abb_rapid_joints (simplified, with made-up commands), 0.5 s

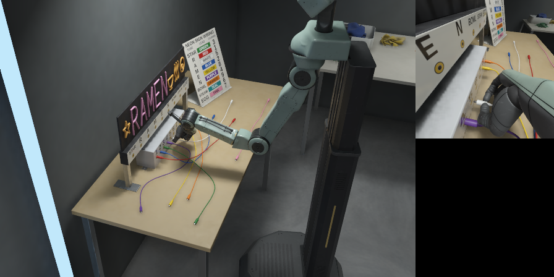R joints 12 17 90 -29 -87 107, 647 -221 895, 50 2 -87, -35 -91 -22, 0, tips 22 44 128, 25 69 131, 8 53 78, -14 51 69. Torso joints 718. Base. Camera 323 1687 2305, 7 -81 -59, -100 -9 0
MoveAbsJ [12.4,16.6,89.7,-28.7,-86.6,107.0], v10, fine, tool0;
g_MoveTo 0.0;
Set_thumb [22.2,43.9,128.4];
Set_index [24.7,68.7,130.6];
Set_middle [8.1,52.9,78.1];
Set_ring [-13.6,50.6,69.0];
Set_torso [717.6];
Set_base [0.0,0.0,0.0];

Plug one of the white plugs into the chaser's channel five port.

MoveAbsJ [12.4,17.8,88.0,-28.7,-86.3,107.6], v20, fine, tool0;
Set_thumb [22.9,48.4,127.1];
Set_index [25.4,64.2,128.1];
Set_middle [8.1,53.1,77.8];
Set_ring [-13.7,51.0,68.6];
